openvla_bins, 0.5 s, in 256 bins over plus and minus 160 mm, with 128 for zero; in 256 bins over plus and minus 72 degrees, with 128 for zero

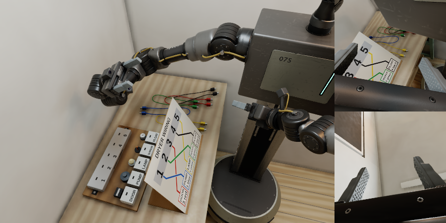R -107 -121 724, 70 -14 -70, 24 -87 42, 80. L 296 -11 863, -39 -25 89, 85 28 45, 110. Base. Camera 1058, -6 -64 -77

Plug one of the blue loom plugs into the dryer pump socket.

95 198 186 155 163 150 185 128 128 128 128 128 128 255 128 128 128
